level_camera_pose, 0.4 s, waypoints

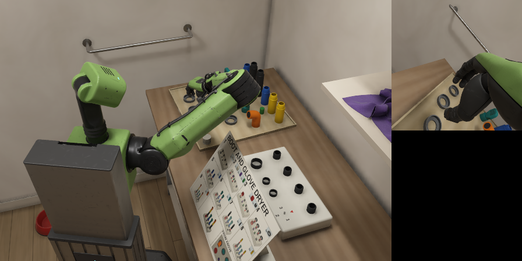R -14 998 1310, -2 96 28, -61 -24 76, 52, tips 15 13 124, 24 80 125, 6 80 125, -10 40 66. Base. Camera 1187, -1 67 75, 100 2 0
R496749578498596528439476576052t500500500i500500500m500500500r500500500 B500500500

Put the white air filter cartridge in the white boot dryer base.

R496755578498596528439477576052t500499500
